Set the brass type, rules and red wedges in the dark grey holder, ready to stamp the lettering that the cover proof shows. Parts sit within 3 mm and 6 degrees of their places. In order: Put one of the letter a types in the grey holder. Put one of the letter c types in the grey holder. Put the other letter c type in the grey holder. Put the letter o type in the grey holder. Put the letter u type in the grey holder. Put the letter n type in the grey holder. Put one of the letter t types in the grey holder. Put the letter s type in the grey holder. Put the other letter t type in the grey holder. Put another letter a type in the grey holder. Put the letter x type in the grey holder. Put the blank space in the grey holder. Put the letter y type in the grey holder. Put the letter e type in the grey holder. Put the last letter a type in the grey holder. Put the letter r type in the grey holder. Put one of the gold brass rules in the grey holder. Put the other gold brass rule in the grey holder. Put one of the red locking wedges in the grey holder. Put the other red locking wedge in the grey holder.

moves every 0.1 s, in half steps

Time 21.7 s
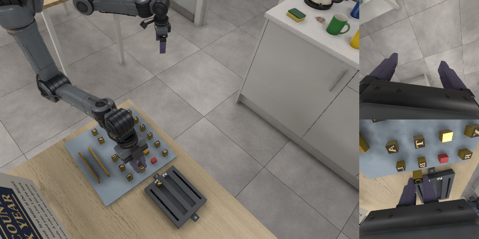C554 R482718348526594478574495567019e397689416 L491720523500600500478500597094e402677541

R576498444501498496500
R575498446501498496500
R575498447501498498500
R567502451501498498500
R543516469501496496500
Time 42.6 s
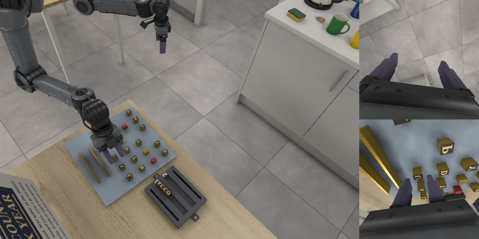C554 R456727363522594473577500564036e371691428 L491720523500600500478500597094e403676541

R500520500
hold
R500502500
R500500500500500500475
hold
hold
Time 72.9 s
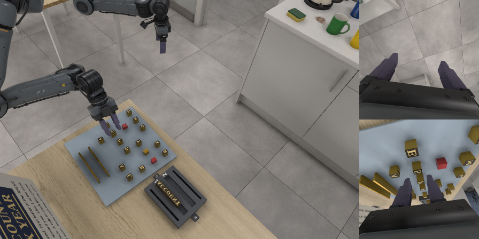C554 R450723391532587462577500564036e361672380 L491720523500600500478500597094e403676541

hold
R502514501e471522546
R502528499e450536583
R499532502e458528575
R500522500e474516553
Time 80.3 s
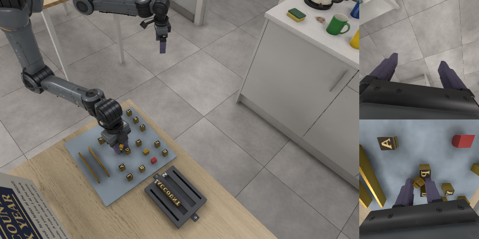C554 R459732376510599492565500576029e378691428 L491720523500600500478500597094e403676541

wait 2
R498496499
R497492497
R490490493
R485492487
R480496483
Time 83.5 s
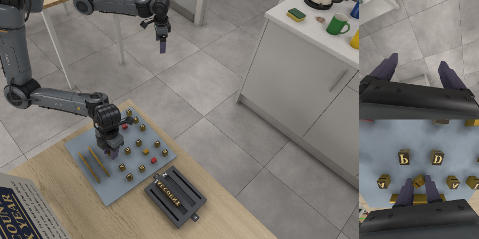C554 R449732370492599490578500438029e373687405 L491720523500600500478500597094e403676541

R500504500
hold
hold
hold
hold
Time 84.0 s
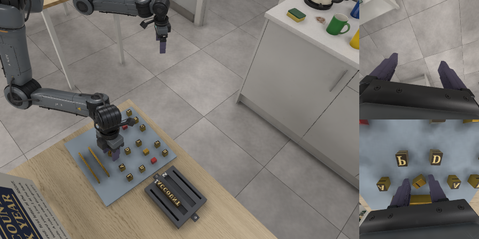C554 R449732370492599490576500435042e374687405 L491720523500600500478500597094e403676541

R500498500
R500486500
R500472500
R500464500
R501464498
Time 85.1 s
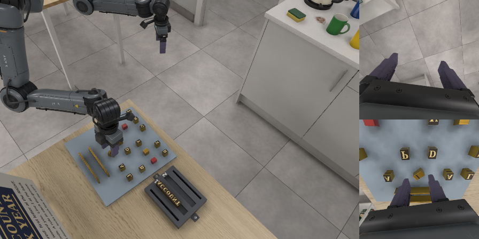C554 R450724370492599490577499436042e373686400 L491720523500600500478500597094e403676541

R499500496487488500500
R497498495483482501500
R497498495479478502500
R498498493477476501500
R500498494477474499500
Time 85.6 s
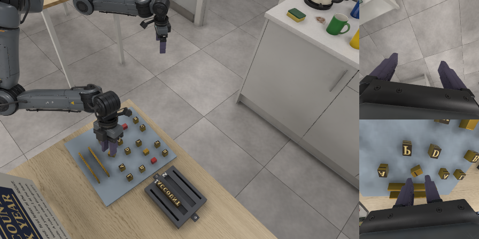C554 R449724369495595470588490453028e366681393 L491720523500600500478500597094e403676541

R499498496479472500500
R499498496481472500500
R499498496481472500500
R501496496479472500500
R501496496480472502500
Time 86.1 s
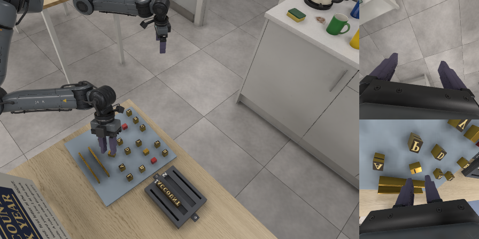C554 R449723367505587452597484481028e360673381 L491720523500600500478500597094e403676541

R501496496482470503500
R501498496483470501500
R501498498483470501500
R501496498483470501500
R502496499485470502500
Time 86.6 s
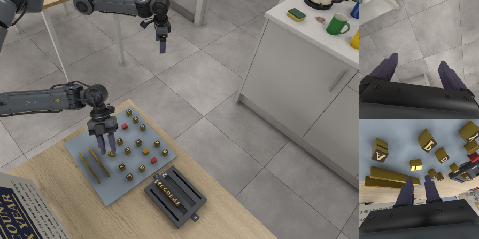C554 R449722367520578441598485512028e361658366 L491720523500600500478500597094e403676541

R502498499487468502500
R502498501487468500500
R500498500487468500500
R502498501487468500500
R501498502487468502500
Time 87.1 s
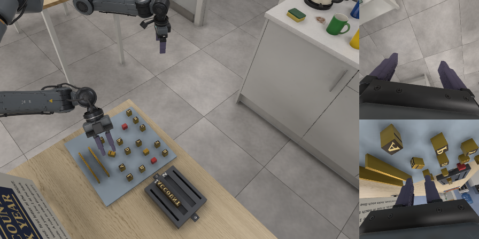C554 R450722367538571441589489543028e371639353 L491720523500600500478500597094e403676541

R503498503489468503500
R503498503491468501500
R501500504491466501500e581444487
R501498504491466501500e577454494
R504496501492466500500e552468499
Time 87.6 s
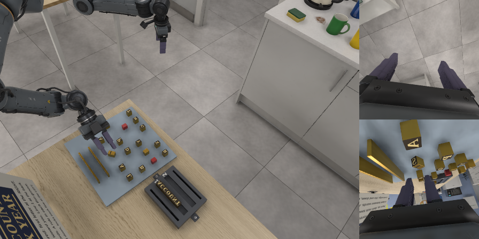C554 R451721368555567449571495570028e392623347 L491720523500600500478500597094e402676541

R501500504494466500500
R501500504494466500500
R501500504494466500500
R501498504496466501500
R500498506498466501500
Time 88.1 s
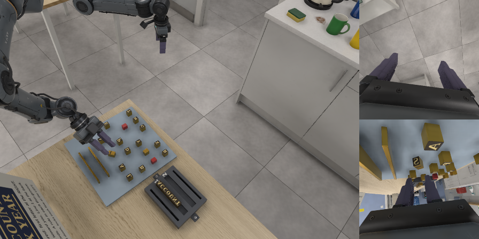C554 R451721369569565466544500590028e400615347 L491720523500600500478500597094e403676541

R500500506498466501500e528476504
R498502506500470500500
R499500504500476500500e512486502
R499498504500484500500
R501500502500488500500
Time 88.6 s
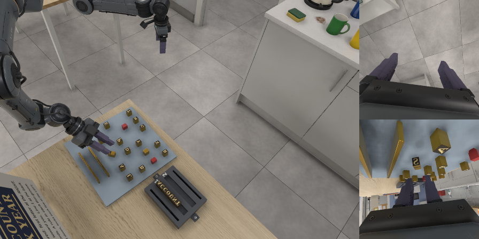C554 R451721370574564482523500597028e406610348 L491720523500600500478500597094e402676541

hold
R500500500
hold
hold
R500516500
R500532500
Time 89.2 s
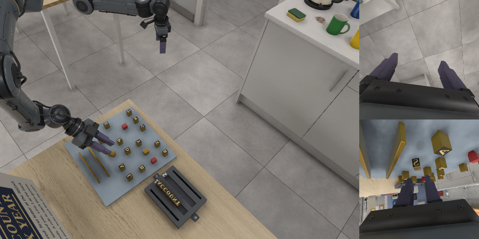C554 R451722370575564483521501598028e405611348 L491720523500600500478500597094e402676541

R499538502e462538495
R499534502e470532497
R500526500e479526500
R500518500
R500510500
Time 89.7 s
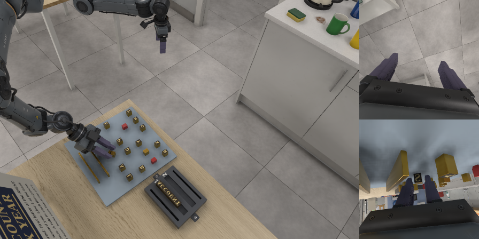C554 R451730371575564483521500598028e397619347 L491720523500600500478500597094e403676541

hold
R500500500
R500500500500502500481
hold
hold
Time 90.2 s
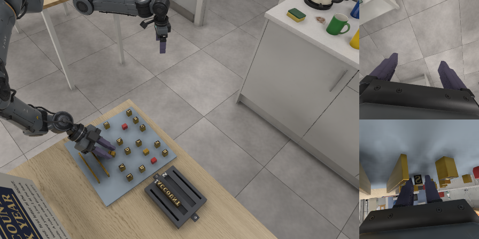C554 R451731371574565483522501598021e396620347 L491720523500600500478500597094e403676541

hold
hold
hold
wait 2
Re510500503
hold
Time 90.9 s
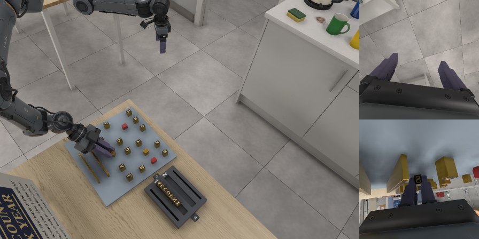C554 R450731371574564483522500598015e397620347 L491720523500600500478500597094e403676541

hold
Re510498501
hold
hold
Re508500502
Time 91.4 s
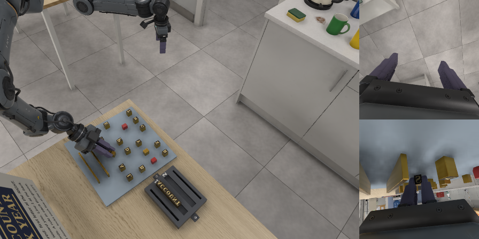C554 R451731371574565483522500598015e399619348 L491720523500600500478500597094e403677541

hold
hold
Re506500502
hold
hold
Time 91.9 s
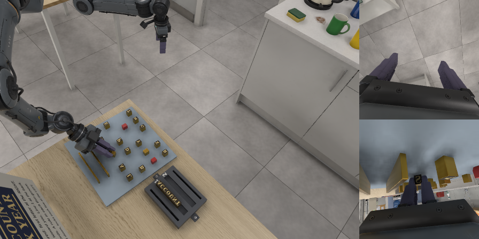C554 R451731371575564483522500598015e400620348 L491720523500600500478500597094e403676541

Re512498502
hold
hold
hold
hold
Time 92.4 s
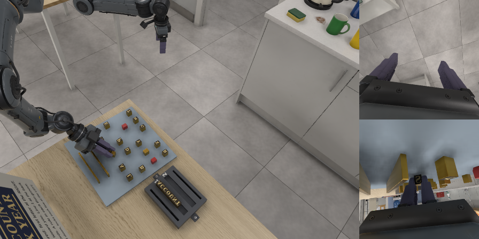C554 R451731371574565483522500598015e402619348 L491720523500600500478500597094e403676541

Re511502504
R500498500
R502486501
R500474500
R501464498
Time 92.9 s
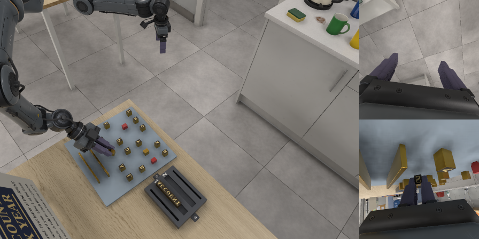C554 R450727371574565483522501597015e402617348 L491720523500600500478500597094e403676541

R502458499500498500500
R509466499499494510500
R515478500495488524500
R517486499493486531500
R515492498494486534500
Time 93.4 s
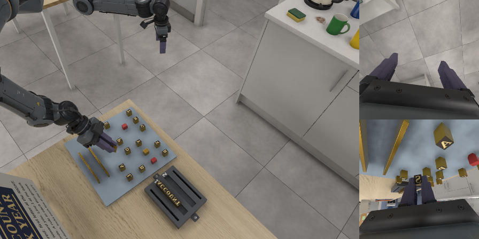C554 R454720371563576486513508599015e396601346 L491720523500600500478500597094e403676541

R515496498494484534500
R516498496492484533500
R514500496493486531500
R514500496493486531500
R514498496492486533500
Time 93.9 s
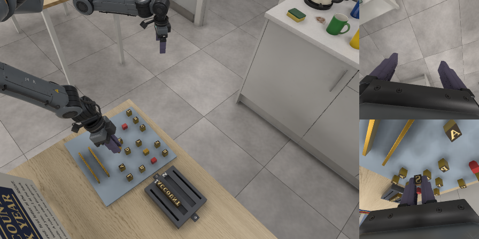C554 R458720370540591487495516599015e394596347 L491720523500600500478500597094e403676541

R515498498492486533500
R516500496492486533500
R514502496492486533500
R515502498492486533500
R515502498492486533500
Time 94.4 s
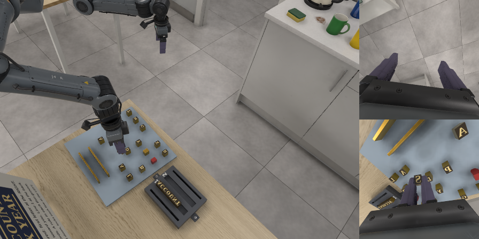C554 R462719369513598484476519595015e402605347 L491720523500600500478500597094e403676541

R515502498492486533500
R514504496492484533500
R516504496493484531500
R515504498493486531500
R511504499494488527500e560530531
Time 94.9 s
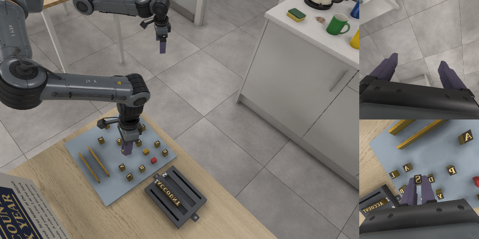C554 R466720368487596477459515590015e417619353 L491720523500600500478500597094e403676541

R510504501495490522500e558508530
R511502499494490519500e558490530
R509504499493490523500e569482540
R514502496494488527500e584478555
R517500493493486529500e588480567
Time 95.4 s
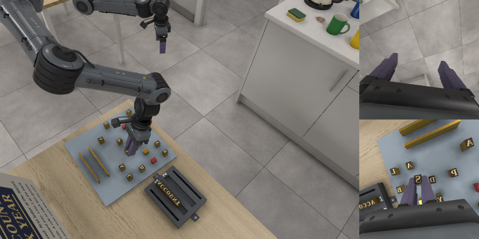C554 R469721367468590470447509584015e435617364 L491720523500600500478500597094e402676541

R517498491491484531500e584490576
R517500493491484531500e579502585
R516502495493486531500e577510597
R514510496492490525500e557518588
R509528499
